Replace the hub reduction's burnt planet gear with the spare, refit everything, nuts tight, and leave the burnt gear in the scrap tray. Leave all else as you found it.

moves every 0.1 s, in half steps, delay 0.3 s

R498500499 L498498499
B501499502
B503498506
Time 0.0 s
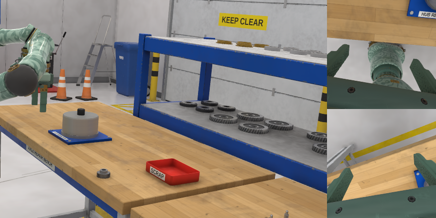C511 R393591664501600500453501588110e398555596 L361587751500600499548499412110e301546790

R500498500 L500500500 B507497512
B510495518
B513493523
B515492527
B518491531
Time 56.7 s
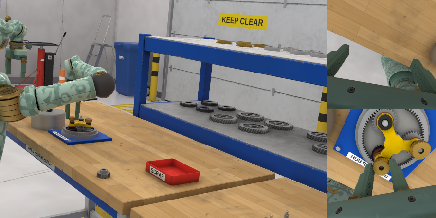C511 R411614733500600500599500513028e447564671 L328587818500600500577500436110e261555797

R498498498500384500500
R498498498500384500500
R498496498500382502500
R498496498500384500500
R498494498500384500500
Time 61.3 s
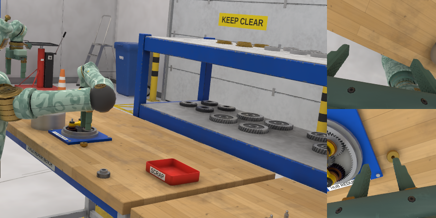C511 R429613716500600500523500403040e452570647 L328587818500600500577500436110e261554797

R497486564500604500500
R496500554500604500500
R498516538500604500500
R500528520500604498500
R499530506500588498500
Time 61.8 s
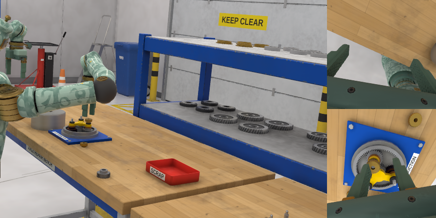C511 R428608732500600500439500421040e450569666 L328587818500600500577500436110e261554797

R498524500500562500500
R500514498500536500500
hold
hold
hold
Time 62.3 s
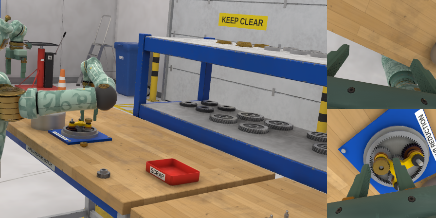C511 R428615735500600500402500480040e451577669 L328587818500600500577500436110e261554797

R498498500502500500460
hold
R500500498500500500500
hold
R500500498500472500500
R498500498500426500500
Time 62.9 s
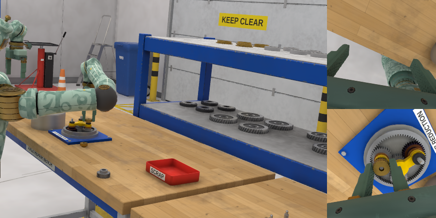C511 R428615735500600500402500481028e451577669 L328587818500600500577500436110e261554797

R498500498500394500500
R498500498500382500500
R498500498500382500500
R498500498502384500500
R498500498502382500500
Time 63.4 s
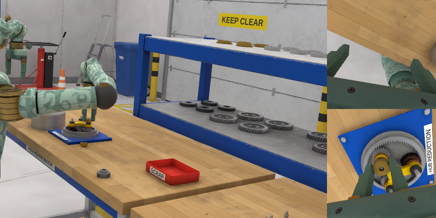C511 R428615735500600500430500429028e450573668 L328587818500600500577500436110e261554797

R498498498500382500500
R498498498500384500500
R498498498502384500500
R498498498502382500500
R498498498502384500500
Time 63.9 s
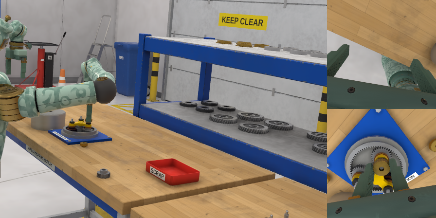C511 R428615735500600500534500406028e449568667 L328587818500600500577500436110e261554797

R498498496500384500500
R498498496500382500500
R498498496500382500500
R498498496500382500500
R498498496500384500500
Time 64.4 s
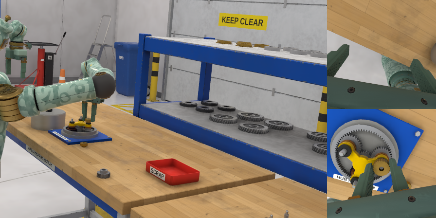C511 R428615735500600500600500500028e449564666 L328587818500600500577500436110e261554797

R498498496500384500500
R498498496500382500500
R498498496500382500500
R498498496500382500500
R498498496500382500500
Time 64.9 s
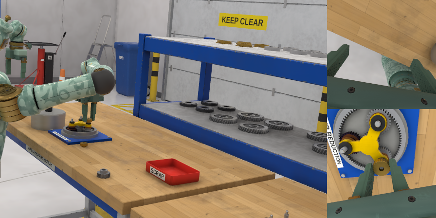C511 R428615735500600500553500585028e448561666 L328587818500600500577500436110e261554797

R498498498500382500500
R498498498500384500500
R498498498500408500500
R498498498500458500500
R498498498500490500510
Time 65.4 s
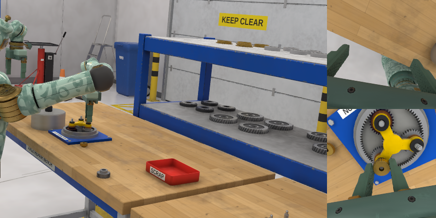C511 R428615735500600500446500584028e447558666 L328587818500600500577500436110e261554797

hold
hold
hold
R500498498500526500500
R500498498500574500500
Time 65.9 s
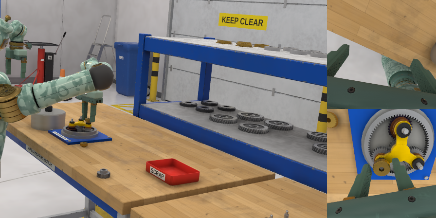C511 R428615735500600500424500565038e447558666 L328587818500600500577500436110e261554797

R500500500500608500500
R500500500500616500500
R500500498500618500500
R500498498500616500500
R498498500500616500500
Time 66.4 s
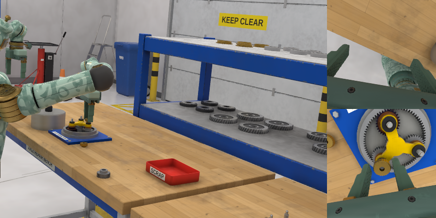C511 R428615735500600499485501599038e447559666 L328587818500600500577500436110e261554797

R498500500500618500500e502504500
R500500500500616500500
R500498498500616500500
R498498498500616500500
R498500500500618500500
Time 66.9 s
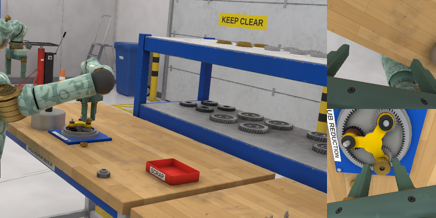C511 R428615735500600500576501566038e448562666 L328587818500600500577500436110e261555797

R500500500500616500500
R500500498498616500500
R498500498498616500500
R498500500500616500500
R500498500500616500500
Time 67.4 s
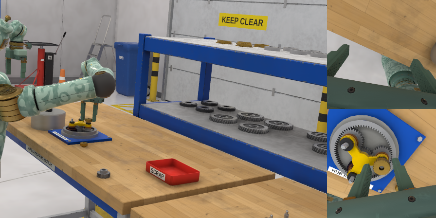C511 R428615735499600500587500451038e449565666 L328587818500600500577500436110e261555797

R500498498498616500500
R500500500498616500500
R498500500500616500500
R498500498500616500500
R500500498498618500500
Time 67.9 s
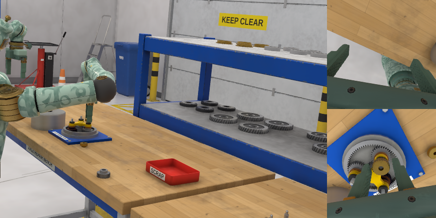C511 R428615735500600500505500400038e450570667 L328587818500600500577500436110e261554797

R500500500498590500462
R500498500500544500500
hold
hold
R498498498500472500500
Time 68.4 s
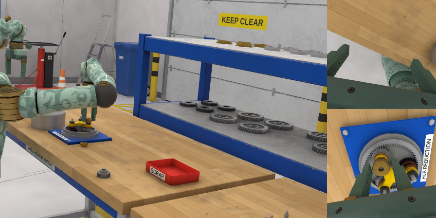C511 R428615735500600500421500439028e450574668 L328587818500600500577500436110e261555797

R498498498500424500500
R498498498500394500500
R498498498500384500500
R498498498502382500500
R498498498502382500500
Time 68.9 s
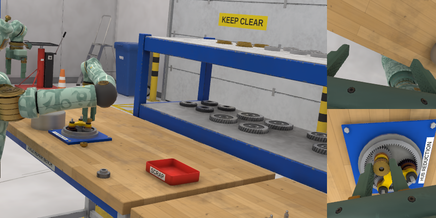C511 R428615735500600500447500415028e450572667 L328587818500600500577500436110e261554797

R498498498502380500500
R498498498502382500500
R498498498502382500500
R498498498502384500500
R498498496500382500500
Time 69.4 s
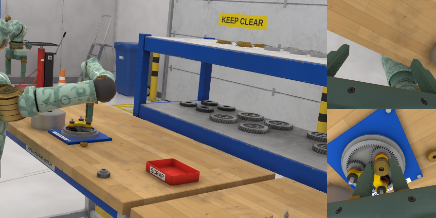C511 R428615735500600500554500416028e449567667 L328587818500600500577500436110e261555797

R498498496500382500500
R498498496500382500500
R498498496500382500500
R498498496500382500500
R498496496500382500500
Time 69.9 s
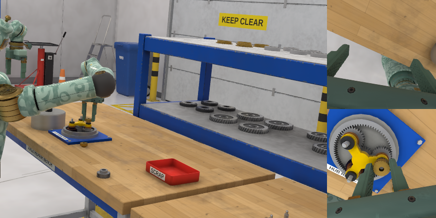C511 R428615735500600500597500523028e448563666 L328587818500600500577500436110e261555797

R498496496500382500500
R498496496500382500500
R498496496500384500500
R498496496500382500500
R498496498500382500500
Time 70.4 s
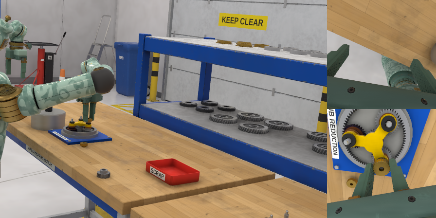C511 R428615735500600500522500597028e447560666 L328587818500600500577500436110e261555797

R498496498500382500500
R498496498500408500500
R498496498500458500500
R498496498500490500500
hold
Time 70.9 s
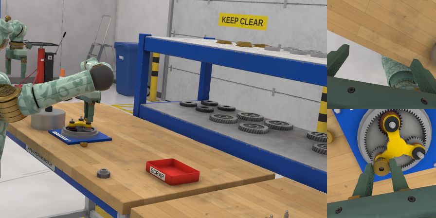C511 R428615735500600500427500568028e446558666 L328587818500600500577500436110e261554797

hold
R498496498500500500510
hold
hold
hold
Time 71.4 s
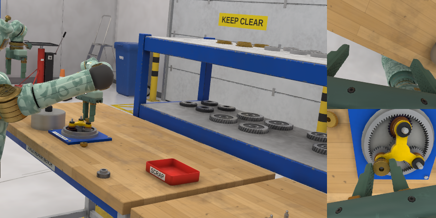C511 R428615735500600500424500565029e446557666 L328587818500600500577500436110e261554797

R500500500500528500500
R500500498500574500500
R500500498500606500500
R500500500500616500500
R498500500500618500500
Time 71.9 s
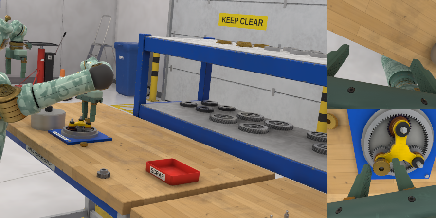C511 R428614735500600500443500582038e447558666 L328587818500600500577500436110e261555797

R498498498500618500500
R500498498500618500500e502506496
R500500500500616500500
R500500500500616500500
R498498500500618500500
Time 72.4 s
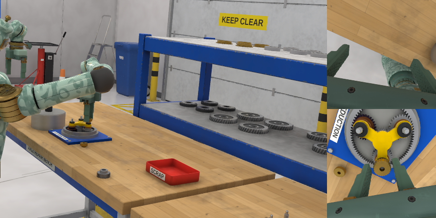C511 R428614735500600499539501592038e448560666 L328587818500600500577500436110e261555797

R498498498500618500500
R500500498500616500500
R500500500500616500500
R498500500500616500500
R498498498498618500500
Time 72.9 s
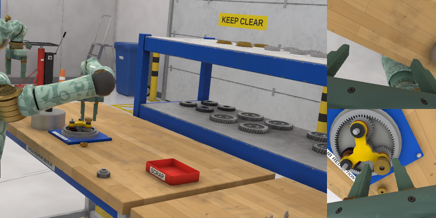C511 R428614735499600500600501504038e449564666 L328587818500600500577500436110e261555797

R500498498498616500500
R500500500500616500500
R500500500500616500500
R500498498498618500500
R498498498498616500500
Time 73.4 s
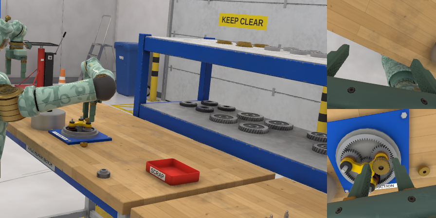C511 R428615735500600500548500412038e450568667 L328587818500600500577500436110e261555797

R498500500500616500500
R500500500500616500500
R500500498498590500462
R498500498498542500500
R498498500500510500500
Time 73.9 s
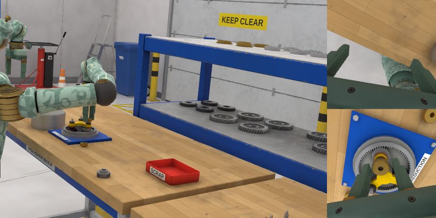C511 R428615735500600501442501419038e450573668 L328587818500600500577500436110e261555797

hold
R498498500500472500500
R498498500500424500500
R498498498500392500500
R496498498502384500500
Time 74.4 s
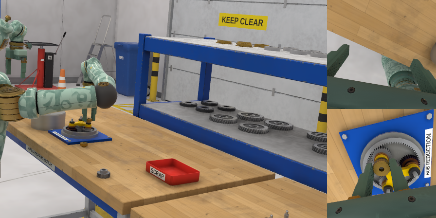C511 R428615735500600500422500438028e450574668 L328587818500600500577500436110e261555797

R496498498502384500500
R496498498500382500500
R496498498500384500500
R496498498502384500500
R496498498500382500500
